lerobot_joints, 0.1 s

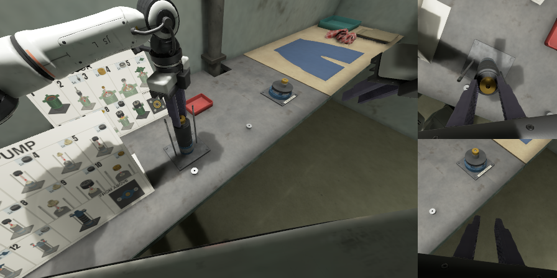R joints 75 96 -52 132 -104 88 59, 409 -446 282, 52 -23 -82, -41 -91 -1, 28. L joints 93 12 -85 76 -88 97 127, 503 24 187, 0 0 -100, 89 -46 0, 35. Torso joints 387. Base. Camera 144 -12 528, 60 -10 -79, -16 -99 0
{"right_j1.pos": 75.3, "right_j2.pos": 95.9, "right_j3.pos": -52.5, "right_j4.pos": 131.7, "right_j5.pos": -103.6, "right_j6.pos": 88.1, "right_j7.pos": 59.0, "right_grip.pos": 22, "left_j1.pos": 93.2, "left_j2.pos": 11.8, "left_j3.pos": -84.6, "left_j4.pos": 76.2, "left_j5.pos": -88.4, "left_j6.pos": 96.6, "left_j7.pos": 127.1, "left_grip.pos": 28, "t1.pos": 386.6, "forward.pos": 0.0, "left.pos": 0.0, "turn_left.pos": 0.0}

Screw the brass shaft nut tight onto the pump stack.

{"right_j1.pos": 75.3, "right_j2.pos": 95.8, "right_j3.pos": -52.5, "right_j4.pos": 131.7, "right_j5.pos": -103.7, "right_j6.pos": 88.2, "right_j7.pos": 59.0, "right_grip.pos": 22, "left_j1.pos": 93.4, "left_j2.pos": 11.8, "left_j3.pos": -84.8, "left_j4.pos": 76.2, "left_j5.pos": -88.2, "left_j6.pos": 96.4, "left_j7.pos": 154.6, "left_grip.pos": 28, "t1.pos": 386.6, "forward.pos": 0.0, "left.pos": 0.0, "turn_left.pos": 0.0}
